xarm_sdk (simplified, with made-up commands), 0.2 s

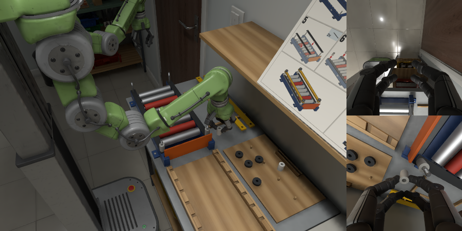R 532 -177 92, 21 11 -97, -51 86 -1, 14, tips 19 -14 146, 18 15 146, -18 5 143, -18 -7 143. L 433 493 151, 0 0 -100, 100 -1 0, 31, tips 18 23 147, 18 -23 147, -18 -23 147, -18 23 147. Base. Camera 118 -758 799, 25 69 -68, 92 -39 -5
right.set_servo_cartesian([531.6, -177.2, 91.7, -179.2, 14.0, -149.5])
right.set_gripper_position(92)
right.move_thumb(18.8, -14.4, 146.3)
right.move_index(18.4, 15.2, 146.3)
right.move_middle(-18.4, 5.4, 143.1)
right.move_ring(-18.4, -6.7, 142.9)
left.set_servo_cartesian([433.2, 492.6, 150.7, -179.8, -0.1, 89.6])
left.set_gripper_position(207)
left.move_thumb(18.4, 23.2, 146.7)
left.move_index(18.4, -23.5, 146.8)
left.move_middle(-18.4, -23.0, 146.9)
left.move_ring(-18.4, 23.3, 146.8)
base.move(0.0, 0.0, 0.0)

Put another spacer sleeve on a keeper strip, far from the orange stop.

right.set_servo_cartesian([514.5, -126.1, 98.1, -179.7, 13.7, -144.1])
right.set_gripper_position(0)
right.move_thumb(18.7, -3.4, 142.0)
right.move_index(20.4, -1.8, 139.3)
right.move_middle(-18.4, -0.9, 140.4)
right.move_ring(-18.4, -0.4, 140.2)
left.set_servo_cartesian([433.4, 492.5, 150.7, -179.8, -0.1, 89.6])
left.move_thumb(18.4, 23.5, 146.7)
left.move_index(18.4, -22.9, 146.7)
left.move_middle(-18.4, -23.1, 146.8)
left.move_ring(-18.4, 23.4, 146.7)
